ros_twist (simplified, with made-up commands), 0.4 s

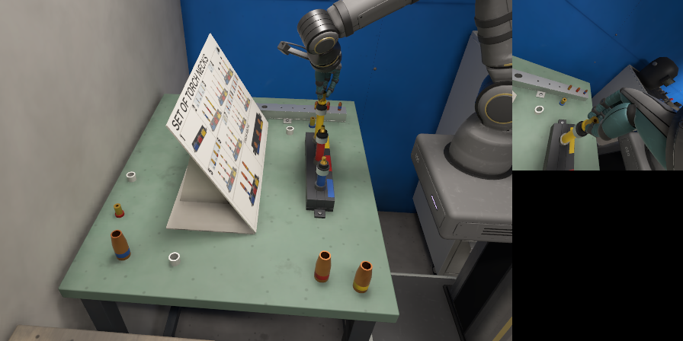R 421 -91 175, 8 -7 -99, -58 -81 1, 8, tips 13 28 105, 20 47 106, 5 49 106. Base. Camera 515 743 627, 6 -76 -64, -100 -8 0

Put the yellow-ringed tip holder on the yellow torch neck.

twist: {linear: {x: -0.001, y: 0.000, z: 0.000}, angular: {x: 0.02, y: 0.04, z: 1.71}}
gripper: {position: 0.009}
thumb: {thumb_x: -0.005, thumb_y: -0.017, thumb_z: 0.003}
index: {index_x: 0.002, index_y: 0.013, index_z: 0.003}
middle: {middle_x: 0.001, middle_y: 0.007, middle_z: 0.003}
cmd_vel: {linear: {x: 0.000, y: 0.000}, angular: {z: 0.000}}
